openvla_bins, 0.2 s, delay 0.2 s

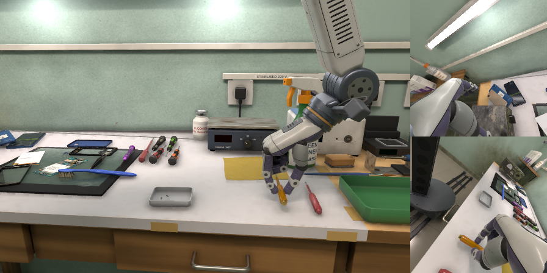R 145 98 557, 0 96 27, -99 -3 12, 1, tips 15 35 123, 16 59 124, 6 44 63, -10 42 56, -22 42 51. L -604 -290 705, 0 96 27, 42 25 -88, 96, tips 15 12 123, 21 -106 124, 4 -106 125, -13 -107 122, -28 -104 102. Base. Camera 278, 0 -96 -27

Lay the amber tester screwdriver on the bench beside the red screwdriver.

129 132 129 128 128 128 0 128 128 128 128 128 128 128 128 128 128 128 128 128 128 128 128 128 128 128 128 128 255 128 128 128 128 128 128 128 128 128 128 128 128 128 128 128 128 128 128
